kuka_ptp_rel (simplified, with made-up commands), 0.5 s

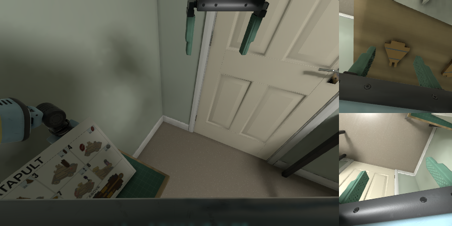R joints 116 23 -71 87 -73 115 -109, 420 -106 498, 0 0 -100, 0 100 0, 110. L joints 94 56 -121 88 89 -56 -84, 441 407 51, -1 1 -100, -90 44 1, 73. Torso joints 517. Base. Camera 92 0 641, 68 0 -73, -1 -100 0

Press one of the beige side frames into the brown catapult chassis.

L: PTP_REL {A1 -0.77, A2 -0.39, A3 0.04, A4 -0.70, A5 -0.03, A6 0.61, A7 -0.17}
